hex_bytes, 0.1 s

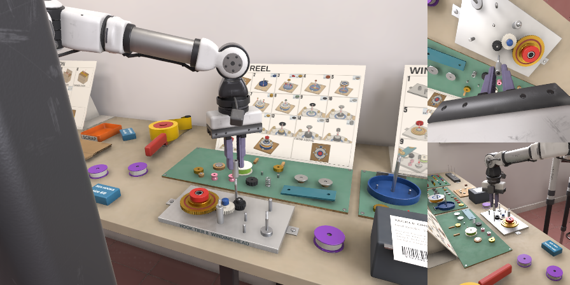R 33 306 620, 0 100 0, -97 0 -25, 14. Base. Camera 411, -2 38 92, 100 5 0

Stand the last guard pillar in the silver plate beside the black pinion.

7FF80181E800800800FFF800800800
